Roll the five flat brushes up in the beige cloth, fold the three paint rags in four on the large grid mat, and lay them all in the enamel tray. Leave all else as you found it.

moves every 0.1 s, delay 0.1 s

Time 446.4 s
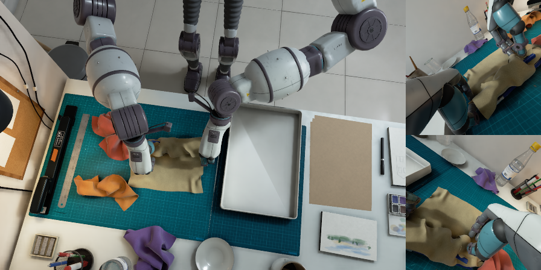C573 R454752308505594535486535407014t521539653i530574655m506574654e411706419 L502759313500600500519500598000t524457633i527426635m509446593e613689389

R500499498502500500500t500505500i500494500m500495500 Lt500500501i500501500m500499500
R500499498t500505500i500494500m500495500 Lt500496500i501505500
Rt500505500i500494500m500495500 Lt500496501
Rt500505500i500494499m500495500 Lt500496500i501505500
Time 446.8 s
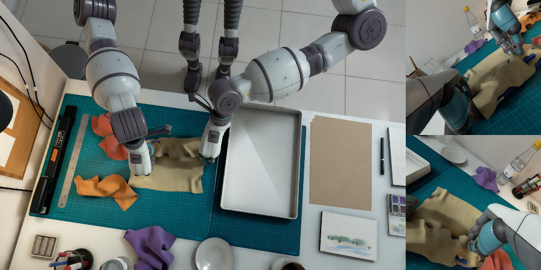C573 R454752308505593537486538408002t521545653i530568655m506568655e412705417 L502759313500600500519500598000t524456633i527429635m509446593e613689389

Rt500505500i500494499m500495500 Lt500501500i500505500
Rt500505500m500495500 Lt500500499i500501499
Rt500507500 Lt500496498i500503498m500500498
Rt500506498i500495498m500499499 Lt501492497i501505497m500501496
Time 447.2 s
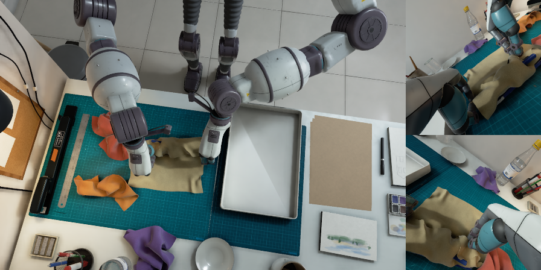C573 R454752308505593537486538408000t521549654i530564655m506561655e412705417 L502759313500600500519500598000t524455633i527432636m509445593e613689389

Rt501511496i499492497m500497498 Lt501492497i501507497
Rt502516495i499489496m500495498 Lm500500496
Rt502516495i499489496m500495498 Lt501493497m500500496
Lm500500496
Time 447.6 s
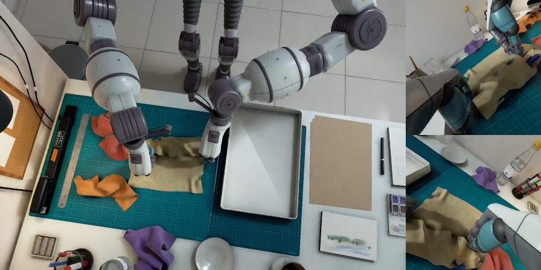C573 R454752308505593537486538408000t521551654i530563655m506560654e412705417 L503759313500600500518500598000t524453633i528433635m509446589e613689389

Rt501500499i500501499m500505500 Lm500500496
Rt500500499 Lm500500496
Rt500500499 Lm500500496
Rt500502499m500501500 Lm500500496
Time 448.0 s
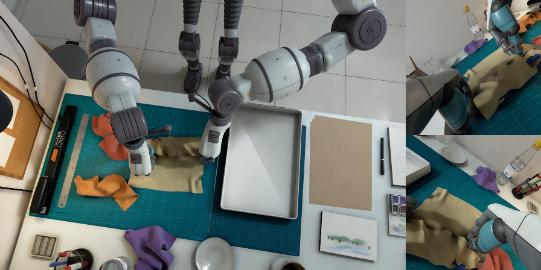C573 R454752308505593537486538408000t521550653i530565655m506564654e412705417 L503759313500600500518500598000t524453633i527433635m509446583e613689389

Rt501504499i500497500m500499500
Ri500497499 Lm500499498
Rt501504499
Rt501503499
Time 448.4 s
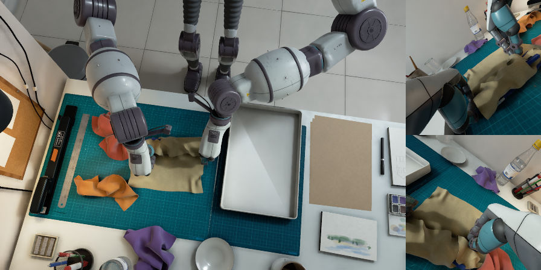C573 R454752308505593537486538408000t521551653i531565655m505564654e412705417 L502759313500600500518500598000t524452633i527433635m509445580e613689389

hold
hold
Rt501503499
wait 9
L502499500
L504499500
L505498499
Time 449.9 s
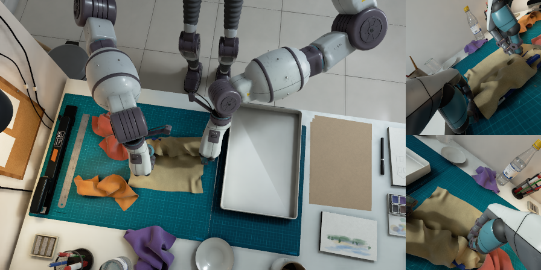C573 R454752308505593537486538408000t521551653i531565655m505564654e412705417 L503758313500600500518500598000t524452633i527433635m509445579e613689389

L505498499
L504498499
L504499500
L504499500
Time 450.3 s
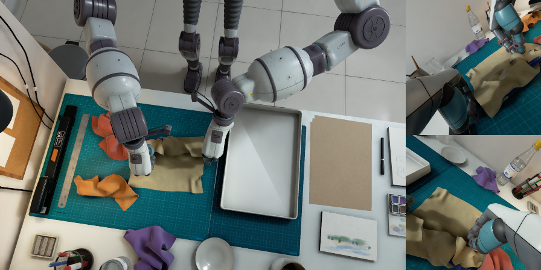C573 R454752308505593537486538408000t521551653i531565655m505564654e412705417 L505758313500600500518500598000t524452633i528433635m509445579e615688389

L505498499
Rt500503499 L505498499
L506499499
L505499499
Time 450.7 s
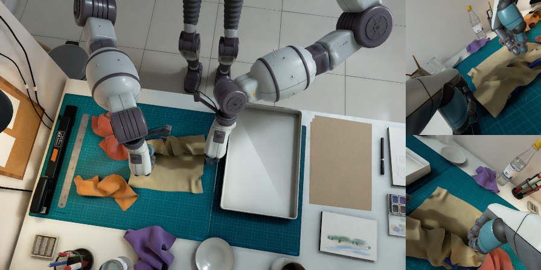C573 R454752308505593537486538408000t521551653i531565655m505564654e412705417 L507757313500600500519500598000t524452633i528433635m509445579e616688390

L505499499
L505499499
L505499499
L505499499
